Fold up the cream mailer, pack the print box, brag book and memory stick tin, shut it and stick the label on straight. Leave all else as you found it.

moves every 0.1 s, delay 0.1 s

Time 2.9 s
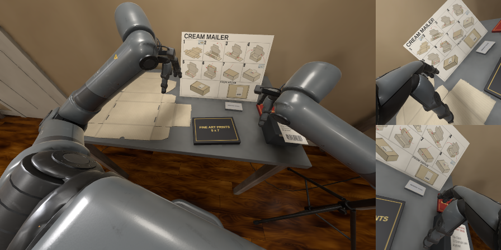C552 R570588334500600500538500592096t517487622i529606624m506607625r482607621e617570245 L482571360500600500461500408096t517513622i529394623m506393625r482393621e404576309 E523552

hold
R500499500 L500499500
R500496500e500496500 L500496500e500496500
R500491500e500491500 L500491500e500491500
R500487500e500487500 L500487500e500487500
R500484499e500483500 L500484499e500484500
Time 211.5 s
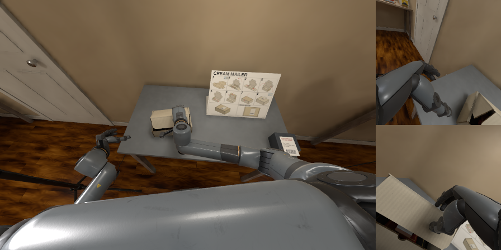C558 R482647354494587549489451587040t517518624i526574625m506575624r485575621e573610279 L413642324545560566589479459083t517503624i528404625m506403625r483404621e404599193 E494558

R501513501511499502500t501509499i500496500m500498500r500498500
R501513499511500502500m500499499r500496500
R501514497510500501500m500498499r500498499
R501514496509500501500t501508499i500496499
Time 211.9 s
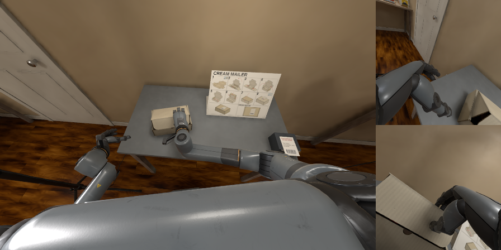C558 R483651354492578562490437577037t516520624i526573625m506574624r485572621e573611277 L413642324545560566589479459083t517503624i528404625m506403625r483404621e404599193 E494558

R500513496508500501500m500498500
R500510497t501508499r500499500
R500507498500499500500
R500505499497499500500
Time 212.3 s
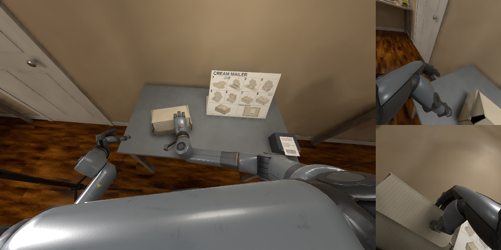C558 R483655353491572568491431572035t516521624i526572625m506573625r485572621e572612276 L413642324545560566589479459083t517503624i528404625m506403625r483404621e404599193 E494558

R500505498496500500500
R500506496495500499500t500503499i500498500m500499500r500501500e501500500
R500507494493500499500t500499500i500501500m500501500r500502500e502500499
R501507493492500499500t500491500i501508500m500507500r499509500e502501497
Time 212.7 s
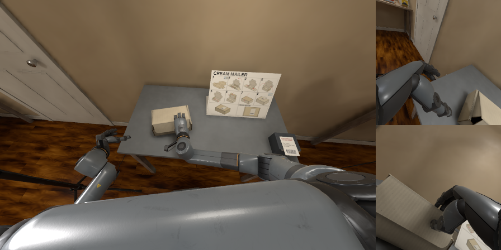C558 R483657351492577563489436576033t516523623i526573625m506573625r485572621e573612276 L413642324545560566589479459083t517503624i528404625m506403625r483404621e404599193 E494558

R501507493491500499500t501496500i500502500m500501500r500503500
R501506493489500499500t501491500i501506500m500506500r499506500
R501505493486500498500t500495500i500502500m500501500r500501500
R501506493486500498500t500491500i501508500m500507499r499507500
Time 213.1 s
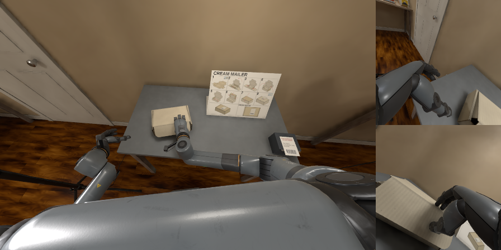C558 R484660347493586551489449585047t517515624i526579625m506580625r485578621e574612274 L413642324545560566589479459083t517503624i528404625m506403625r483404621e404599193 E494558

R500506494488500499500t500498500i500504500m500502499r500503500
R500506495490500499500t500494500i501506500m500507499r499507500
R500505497492500499500t500491500i501510499m500510499r499510500
R501506499i501509500m500511499r499510500
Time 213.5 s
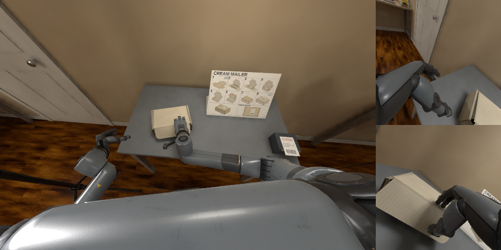C558 R484663344495593535487464593061t517509624i527586625m506588624r484584621e573613273 L413642324545560566589479459083t517503624i528404625m506403625r483404621e404599193 E494558

R501507500t500494500i501508500m500509500
R500508500t500497500
R500508500m500500501
Ri500499500m500497501
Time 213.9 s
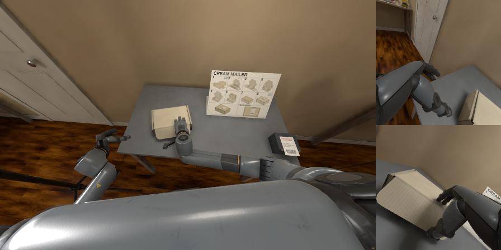C558 R484665344495594534487466593079t517501624i528596625m506599624r483592621e573613273 L413642324545560566589479459083t517503624i528404625m506403625r483404621e404599193 E494558

R500505500498500499500m500495501
R500505501i500497500m500493501
Rm500492501
Ri500496500m500491501
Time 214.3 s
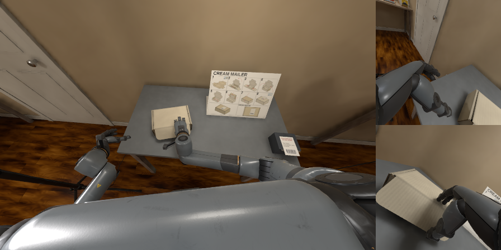C558 R484665344495594534487466593080t517501624i528595624m506599624r483592621e572613273 L413642324545560566589479459083t517503624i528404625m506403625r483404621e404599193 E494558

R501505500498500500500m500490501
Ri500496501m500489501
Rm500488501 L500501501
Ri500496501m500488501
Rm500487501 L500500501
Rm500486500
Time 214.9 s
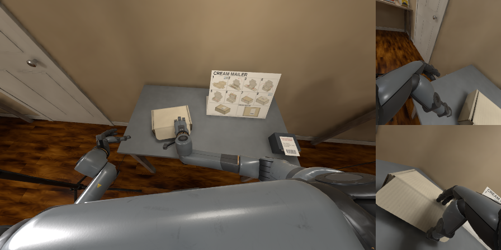C558 R484665344495594535488465593077t517501624i528593625m506597625r483592621e572613273 L413642324545560566589479459083t517503624i528404625m506403625r483404621e404599193 E494558

Ri500496500m500486500
R502500496m500485500e503498502
R505488492m500485500e509497500
R507477490m500487499e512497497
R507471490i500502500m500501500e513496497
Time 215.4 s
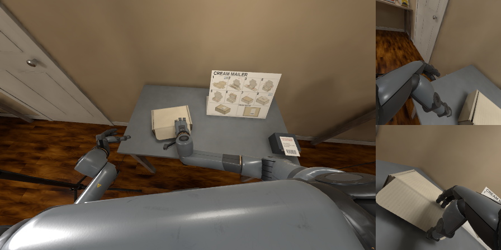C558 R486660341495594533487467593068t517501624i527589625m506582624r483592621e576612272 L413642324545560566589479459083t517503624i528404625m506403625r483404621e404599193 E494558

R506477491i500503500m500509500
R503489496m500510500
Rm500507500
hold
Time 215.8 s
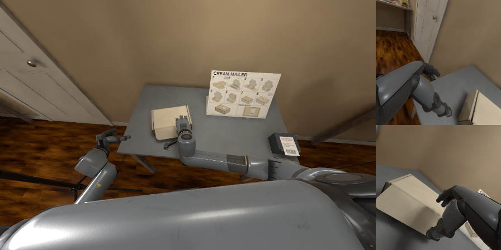C558 R487654339495594533487467594074t517501624i528592625m506591624r483592621e578612272 L413642324545560566589479459083t517503624i528404625m506403625r483404621e404599193 E494558

hold
R495503497505500501500t500498500i500502500m500503500r500502500 L500502517497502498500t500496500i500504500m500504500r500504500
R491507493511499502500t500497500i500503500m500503500r500503500 L500504534495505495500r500505500e468498541
R488509492513498502500t500496500i500504500m500504500r500504500 L499505541493507494500t500496500i500504500m500505500
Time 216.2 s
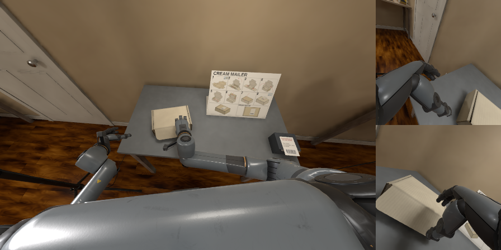C558 R485655338494592540488460591078t517499624i528594625m506594625r483594621e577613271 L413643331549561562586475456077t517500624i528407625m506406625r483407621e397599202 E494558

R488509493512498501500 L498506541493507494500t500494500i499506500m500506500r500505500
R489508492512499502500t500496500i500504500m500504500r500504500 L499505539493506494500t500490500i500504500r500505500
R490508491512498502500 L500504538493506494500t500489500i499506500m500507500r501507500
R490508491512498502500t500496500i500504500m500505500r500505500 L500503539493506494500t500490500i499509500m500510500r501510500e484488549
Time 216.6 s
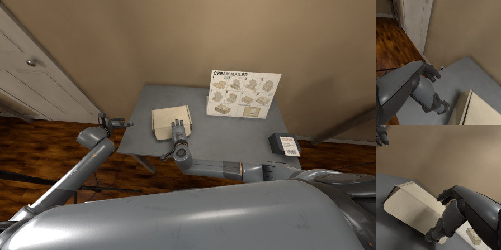C558 R480658335491582556486443581087t516494624i528599625m506598625r483598621e574614269 L414646348561561550578462451062t517491624i527412625m506412625r484413621e387596223 E494558

R489508493512498502500m500503500r500503500 L501504540494506494500t500500499i500502500m500502500r500505500e489488549
R489509497510499502500t501497500i500503500m500503500r500503500 L506506540494506494500t500495500i500504500m500502500r500505500e499495548
R489509499508500502500i500502500m500503500r500503500 L511508541495505495500t500498500i500503500m500504500r500503500e508501547
R490508500507500501500t500498500i500502500 L516508541496504496500t500496500i499509500m500506500r500505500e513503547
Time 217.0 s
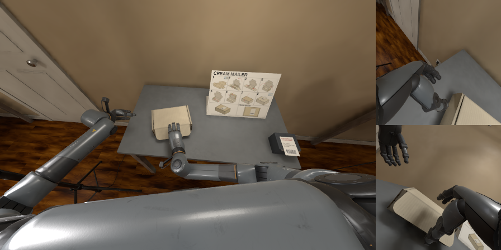C558 R475662333488572568487431571095t517491623i529603625m506602625r482602621e568616269 L417649365571559539570451448052t517486624i527418625m506418625r484420621e386593244 E494558

R490508500507500501500t500498500m500502500 L517507541496503497500t500495500i499511500m500507500r500505500
R490509500507500501500t500498500i500502500m500502500r500502500 L517507541496503497500t500496500i499505500m500506500r500505500
R490509501507500501500t500498499i500503499m500503500r500503500 L517508541496504497500t500494500i499506500m500506500r500505500
R489509501507500501500i500503499 L516509541496504496500t500496500i500505500m500506500r500505500
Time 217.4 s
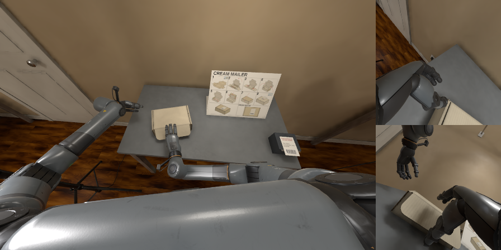C558 R471665334487564576489423563096t517489622i529604624m506605625r482605621e560617270 L424652383576558531564444447038t517481624i526427625m506426625r485426621e395594265 E494558

R489508501507500502500t500499500m500501500 L516509540496503496500t500494500i499506500m500506500r500505500
R491506504506499501500t500499500i500501500m500501500 L516509532497502498500i500505500m500506500r500505500
R494504507504500501500 L517510521498502499500t500494500i499506500m500506500r500505500
R496502510502500501500 L517510510m500506500r500505500
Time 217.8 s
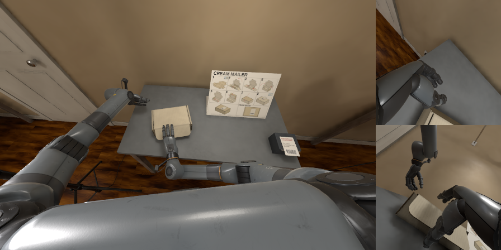C558 R467668336486557581490418556096t517488622i529605624m506607625r482607621e552617271 L432656397580555524558439447025t517476624i525435625m506433625r486432621e409591283 E494558

R497501512 L517510503t500495500i499506500m500506500r500505500
R498501514501500500500 L516511500t500495500m500505500r500505500
R498501514502500500500 L517512500t500495500i500505500m500506500r500505500
R497500514 L518511501t500495500r500505500
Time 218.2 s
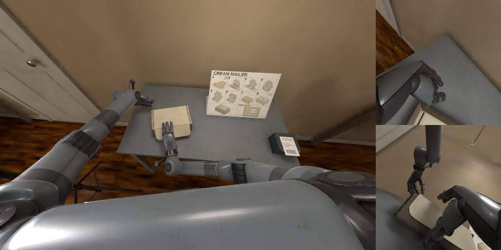C558 R465668342485555582490416554096t517487622i529605624m506607625r482607621e549616273 L439661398580555524558439447013t517470624i525441625m506440625r486438621e415592285 E494558

R498500513501500500500 L517510500t500495500i500503500r500505500
R499494509501500500500 L514508496t500495500
R499488503502500500500 L510505493t500497499i500504499m500502499r501506500
R500486500502500500500 L509502491499500500500t500493498i499507498m500504499r501506500
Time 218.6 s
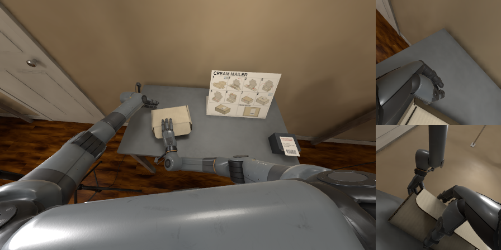C558 R465666346485553583490415552096t517487622i529605624m506607625r482607621e548615275 L445664396580555524559439447004t517464624i524444625m506443625r487444621e417594284 E494558

R500485499502500501500 L508502491t500495500i500505500m500506500
R500484500502500501500 L506502493t499497500
R500482501502500500500i500501500r500499500 L505501496t500498501i500501500
R500479501503500500500t500502501m500499500 L502501497t500499500i500503499
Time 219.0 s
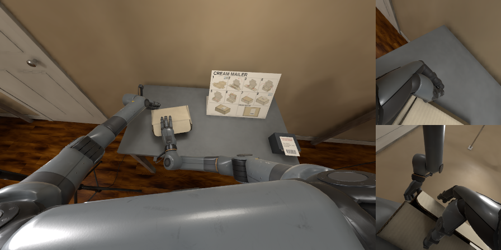C558 R465659346485551585491414550096t517487622i529605624m506607625r482607621e551615276 L448665394580556524559439447000t517461624i524448625m506449625r487449621e416596282 E494558

R500478500504500501500t500501500i500499500m500497500r500498500 Lt501494498i500504498m500502499
R500477500504500501500t500504501i500497501m500498500 L500499500t501489496i499507497m500503498
R500477501503500501500t500503501i500498501m500498500e508496508
R499476503503500501500m500498500r500498500 Lt501497499i500502499m500500499e498498501
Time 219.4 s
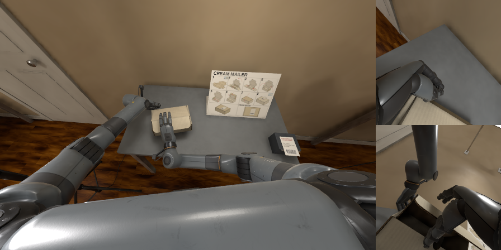C558 R465649346484546587492411546096t517490623i529603624m506605625r482605621e555613279 L448665393580556524559438447000t516459623i524449624m506450624r487449621e415596281 E494558

R499477505503500500500t500502501i500498501
R499477505503500500500t500503501m500501500r500497500
R499477506503500500500t500507502i500496501m500499500r500497500 Lt500498499m500501500
R499477508503500501500t500511502i500494501m500498500r500495500
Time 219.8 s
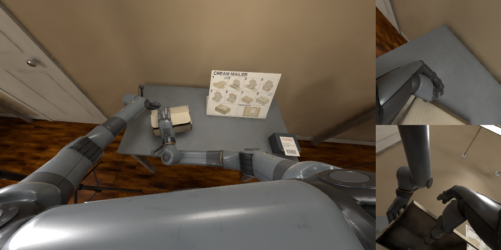C558 R464638348484543589492410542092t517493624i528600625m506604625r483601621e557612281 L449665393580555524559438447000t517459623i524448625m506449624r487449621e415596282 E494558

R499478510503500501500t500508502i500496501
R498479510t500508501i500497501m500498500
R498481508501500500500t500506501i500498501 Lt501497500
R501484495498500500500t500507501i500496500m500497500r500498500
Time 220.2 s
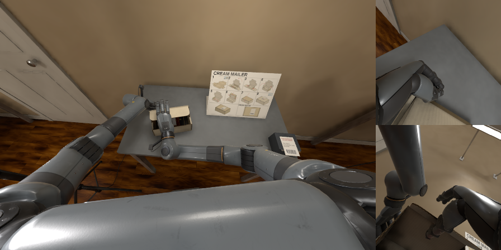C558 R463629352484540590493408539078t517503626i528596627m506601625r483598621e558610284 L449665393580556524559438447000t516460623i524448624m506450624r487449621e415596281 E494558

R504489482494500499500i500496500
R505491475492500499500 Lt501497499
R504491476491500498500t500502500i500499500m500498501r500503500
R502489488486501497500t500487497i501507498m500501500e506503493
